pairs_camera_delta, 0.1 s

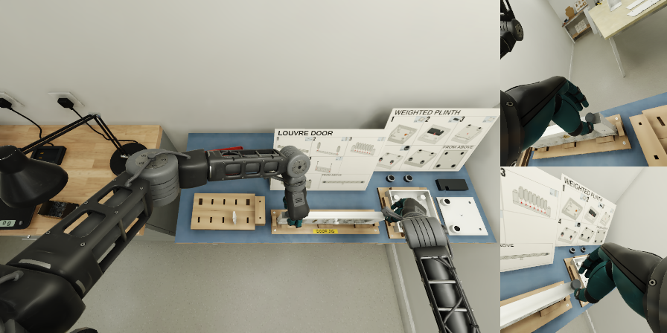R 483 160 737, 0 38 93, 74 -62 26, 32, tips 15 23 124, 24 70 126, 6 70 126, -10 40 66. L 133 158 740, 0 39 92, -27 -89 38, 33, tips 15 -23 125, 24 -70 126, 7 -71 125, -10 -40 66. Base. Head 16 67. Camera 1733, 0 -39 -92

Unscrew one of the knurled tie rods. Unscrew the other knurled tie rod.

R: position x=-1 y=-1 z=+0 rotation rx=-0.5 ry=+11.3 rz=+26.7 thumb thumb_x=+0 thumb_y=+0 thumb_z=+0 index index_x=+0 index_y=+0 index_z=+0 middle middle_x=+0 middle_y=+0 middle_z=+0 ring ring_x=+0 ring_y=+0 ring_z=+0 | L: position x=+1 y=+0 z=+0 rotation rx=+0.0 ry=+11.3 rz=+26.7 grip=+1 thumb thumb_x=+0 thumb_y=+0 thumb_z=+0 index index_x=+0 index_y=+0 index_z=+0 ring ring_x=+0 ring_y=+0 ring_z=-1 | base forward=+0 left=+0 turn_left=+0.0
